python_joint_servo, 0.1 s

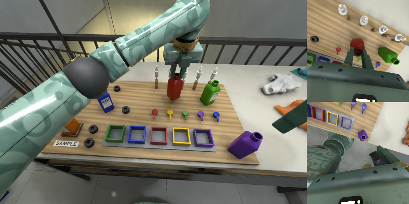R joints 124 65 -71 133 -111 142 -8, 326 -261 285, 0 -1 -100, 49 -87 0, 110. L joints 95 -11 -63 59 112 -137 -58, 572 -74 169, 13 2 -99, 15 -99 0, 23. Torso joints 235. Base. Head 2 50. Camera 188 2 464, 64 2 -77, 4 -100 0
right.servo_j([2.170, 1.130, -1.245, 2.330, -1.935, 2.485, -0.143])
right.gripper.move(0.110)
left.servo_j([1.659, -0.189, -1.091, 1.027, 1.953, -2.394, -1.014])
left.gripper.move(0.023)
torso.move(0.235)
base.move(0.000, 0.000, 0.000)
head.move(0.035, 0.874)

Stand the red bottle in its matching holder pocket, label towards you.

right.servo_j([2.164, 1.119, -1.263, 2.306, -1.956, 2.478, -0.157])
right.gripper.move(0.095)
left.servo_j([1.646, -0.042, -1.115, 1.366, 2.170, -2.469, -1.274])
left.gripper.move(0.020)
